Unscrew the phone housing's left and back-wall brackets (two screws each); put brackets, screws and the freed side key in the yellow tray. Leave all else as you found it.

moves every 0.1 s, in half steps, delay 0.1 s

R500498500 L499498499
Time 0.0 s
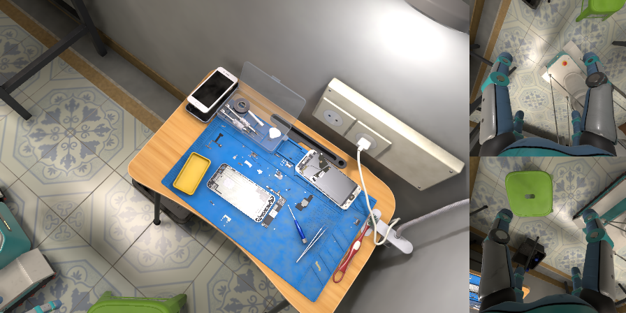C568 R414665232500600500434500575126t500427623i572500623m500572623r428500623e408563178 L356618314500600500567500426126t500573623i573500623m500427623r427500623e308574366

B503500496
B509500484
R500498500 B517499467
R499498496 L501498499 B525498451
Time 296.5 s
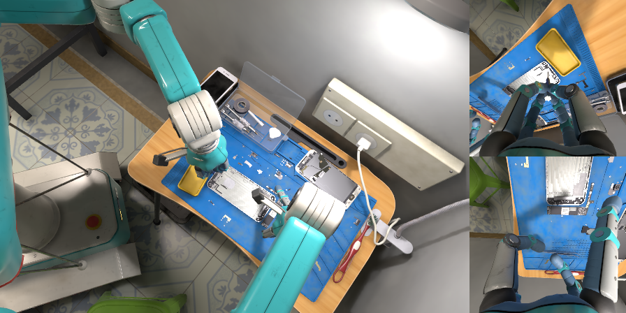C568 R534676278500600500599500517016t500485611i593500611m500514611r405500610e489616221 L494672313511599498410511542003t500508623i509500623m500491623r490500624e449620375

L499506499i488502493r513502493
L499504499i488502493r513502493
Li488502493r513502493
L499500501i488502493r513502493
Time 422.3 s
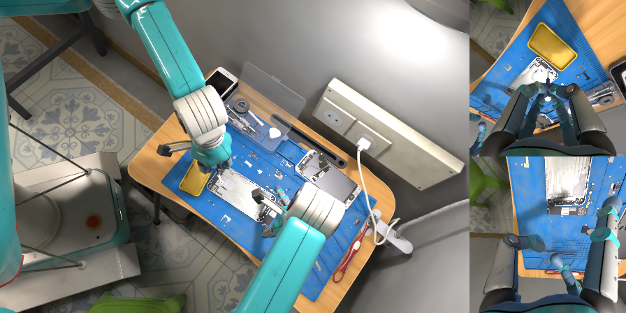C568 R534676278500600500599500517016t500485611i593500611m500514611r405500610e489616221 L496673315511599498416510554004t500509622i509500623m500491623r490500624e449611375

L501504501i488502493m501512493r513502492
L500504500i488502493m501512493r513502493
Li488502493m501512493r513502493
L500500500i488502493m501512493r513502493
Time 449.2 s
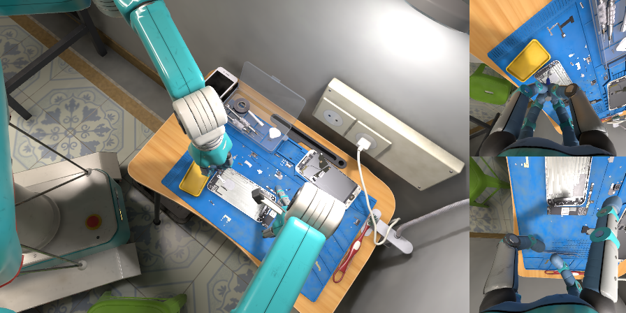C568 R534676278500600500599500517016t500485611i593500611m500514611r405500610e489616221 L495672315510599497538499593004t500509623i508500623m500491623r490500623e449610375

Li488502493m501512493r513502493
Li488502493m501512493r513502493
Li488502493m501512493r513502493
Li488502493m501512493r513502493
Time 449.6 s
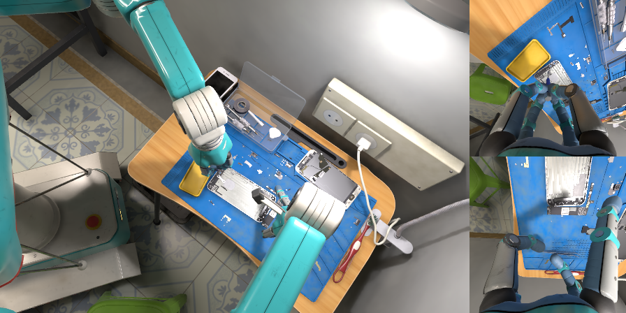C568 R534676278500600500599500517016t500485611i593500611m500514611r405500610e489616221 L495672315510599497538499593004t500509623i508500623m500491623r490500623e449610375

Li488502493m501512493r513502493
Li488502493m501512493r513502493
Li488502493m501512493r513502493
Li488502493m501512493r513502493
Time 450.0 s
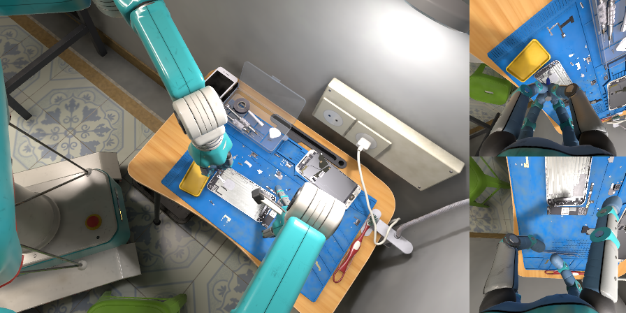C568 R534676278500600500599500517016t500485611i593500611m500514611r405500610e489616221 L495672315510599497538499593004t500509623i508500623m500491623r490500623e449610375

Li488502493m501512493r513502493
Li488502493m501512493r513502493
Li488502493m501512493r513502493
Li488502493m501512493r513502493
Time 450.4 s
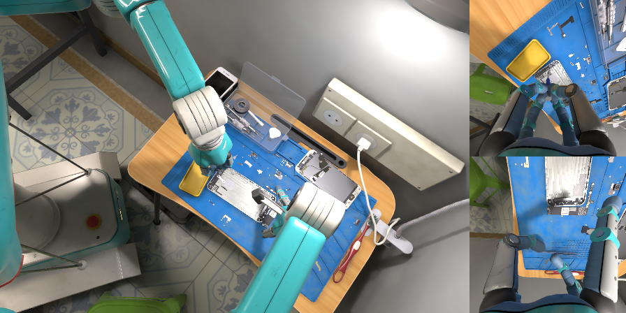C568 R534676278500600500599500517016t500485611i593500611m500514611r405500610e489616221 L495672315510599497538499593004t500509623i508500623m500491623r490500623e449610375

Li488502493m501512493r513502493
Li488502493m501512493r513502493
Li488502493m501512493r513502493
Li488502493m501512493r513502493
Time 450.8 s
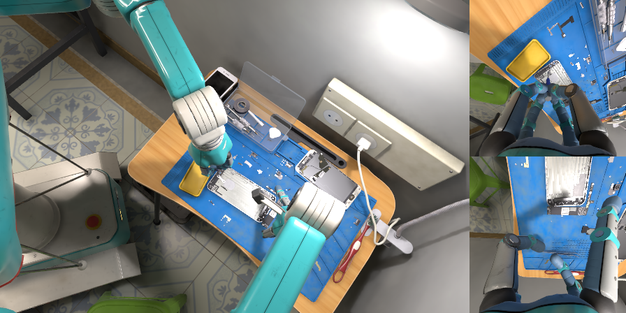C568 R534676278500600500599500517016t500485611i593500611m500514611r405500610e489616221 L495672315510599497538499593004t500509623i508500623m500491623r490500623e449610375

Li488502493m501512493r513502493
Li488502493m501512493r513502493
Li488502493m501512493r513502493
Li488502493m501512493r513502493
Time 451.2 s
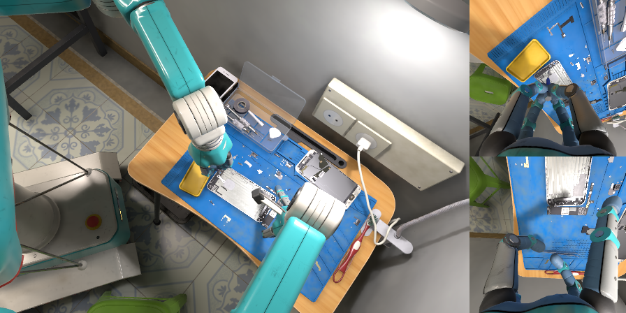C568 R534676278500600500599500517016t500485611i593500611m500514611r405500610e489616221 L495672315510599497538499593004t500509623i508500623m500491623r490500623e449610375

Li488502493m501512493r513502493
Li488502493m501512493r513502493
Li488502493m501512493r513502493
Li488502493m501512493r513502493
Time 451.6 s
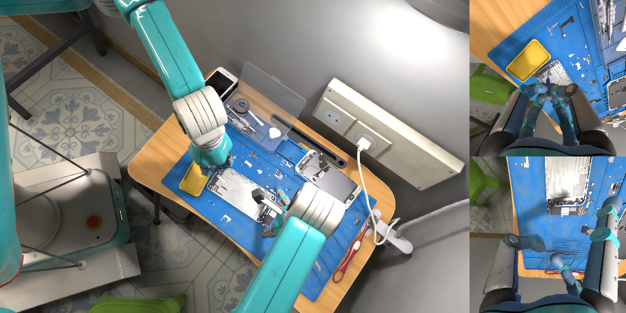C568 R534676278500600500599500517016t500485611i593500611m500514611r405500610e489616221 L495672315510599497538499593004t500509623i508500623m500491623r490500623e449610375

Li488502493m501512493r513502493
Li488502493m501512493r513502493
Li488502493m501512493r513502493
L496488501499500496500i488502493m501512493r513502493
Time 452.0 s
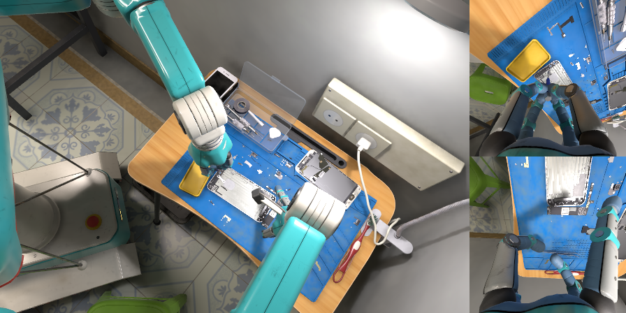C568 R534676278500600500599500517016t500485611i593500611m500514611r405500610e489616221 L495672315510599497538499593004t500509623i508500623m500491623r490500623e449610375

L490472504496500493500i488502493m501512493r513502493e496476520
L478468509492500485500i488502493m501512493r513502493
L462482515488500475500i488502493m501512493r513502493
L454494520485500468500i488502493m501512493r513502493
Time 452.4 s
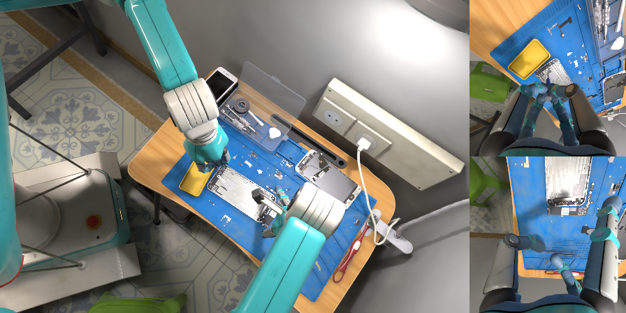C568 R534676278500600500599500517016t500485611i593500611m500514611r405500610e489616221 L493669315516598494538500593004t500509623i508500623m500491623r490500623e448606380

L451496520482500468500i488502493m501512493r513502493
L451500517482502468500i488502493m501512493r513502493
L453508513483502467500i488502493m501512493r513502493e480518561
L456518508483502467500i488502493m501512493r513502493e486556553
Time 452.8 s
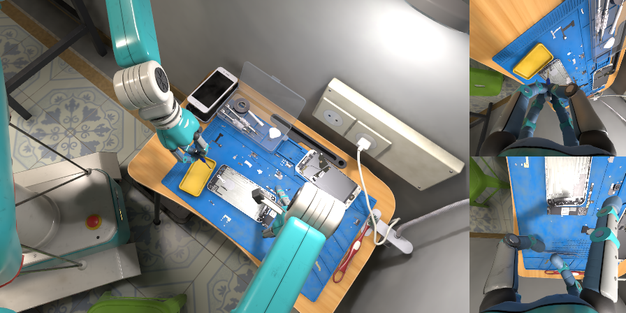C568 R534676278500600500599500517016t500485611i593500611m500514611r405500610e489616221 L484668319539590482538502592004t500509623i508500623m500491623r490500623e443603396

L462524502483502467500i488502493m501512493r513502493e488592549
L470528500484502471500i488502493m501512493r513502493e487606536
L480530496487500477500i488502493m501512493r513502493e486600523
L490528495491500484500i488502493m501512493r513502493e487580512
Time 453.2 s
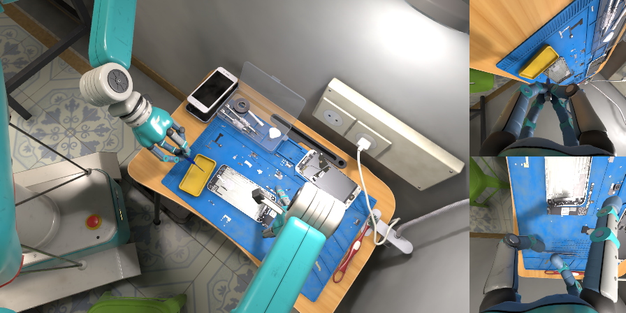C568 R534676278500600500599500517016t500485611i593500611m500514611r405500610e489616221 L476673320558576471540504591004t500509623i508500623m500491623r490500623e440619406

L499518496i488502493m501512493r513502493e491552505
L501508499500500497500i488502493m501512493r513502493e496528501
Li488502493m501512493r513502493
Li488502493m501512493r513502493
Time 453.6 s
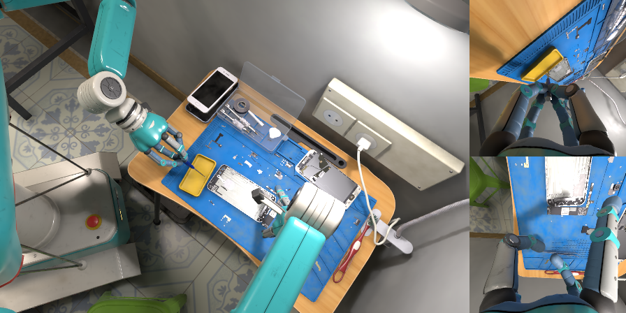C568 R534676278500600500599500517016t500485611i593500611m500514611r405500610e489616221 L476677319564570468540505591004t500509623i508500623m500491623r490500623e438632408

Li488502493m501512493r513502493
Li488502493m501512493r513502493
Li488502493m501512493r513502493
Li488502493m501512493r513502493
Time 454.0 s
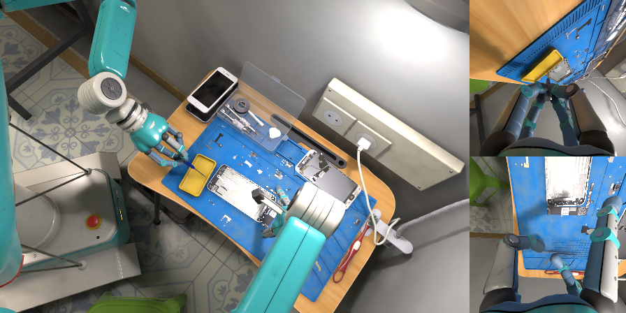C568 R534676278500600500599500517016t500485611i593500611m500514611r405500610e489616221 L476678319564570468540505591004t500509623i508500623m500491623r490500623e438632408

Li488502493m501512493r513502493
Li488502493m501512493r513502493
Li488502493m501512493r513502493
Li488502493m501512493r513502493
